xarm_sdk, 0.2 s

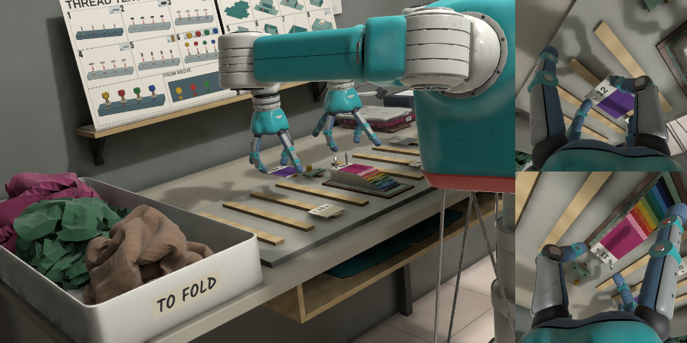R 427 -80 103, 1 -1 -100, 20 98 -1, 58, tips 0 -36 123, 94 0 110, 0 36 123, -96 0 108. L 524 67 88, 1 -1 -100, -20 -98 0, 42, tips 0 26 123, 76 0 122, 0 -29 123, -80 0 120. Base. Camera -318 1101 456, 63 -73 -27, -77 -62 -13
right.set_servo_cartesian([427.3, -80.1, 102.9, -179.6, 0.5, 168.5])
right.set_gripper_position(389)
right.move_thumb(0.0, -35.6, 122.7)
right.move_index(94.1, 0.0, 110.4)
right.move_middle(0.0, 35.5, 122.8)
right.move_ring(-96.2, 0.0, 108.4)
left.set_servo_cartesian([523.9, 67.5, 88.0, 179.8, -0.4, -11.7])
left.set_gripper_position(281)
left.move_thumb(0.0, 26.0, 122.5)
left.move_index(76.1, 0.0, 121.8)
left.move_middle(0.0, -29.1, 122.7)
left.move_ring(-80.2, 0.0, 120.4)
base.move(0.0, 0.0, 0.0)

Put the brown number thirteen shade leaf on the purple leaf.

right.set_servo_cartesian([400.8, -114.8, 104.1, -179.6, 0.4, 168.5])
right.set_gripper_position(391)
right.move_thumb(0.0, -35.1, 122.7)
right.move_index(96.5, 0.0, 108.2)
right.move_middle(0.0, 36.0, 123.1)
left.set_servo_cartesian([496.1, 22.6, 99.4, 179.7, -0.3, -11.7])
left.set_gripper_position(180)
left.move_thumb(0.0, 13.0, 116.9)
left.move_index(75.7, 0.0, 122.0)
left.move_middle(0.0, -9.2, 114.7)
left.move_ring(-81.9, 0.0, 118.6)
base.move(0.1, 0.0, 0.0)
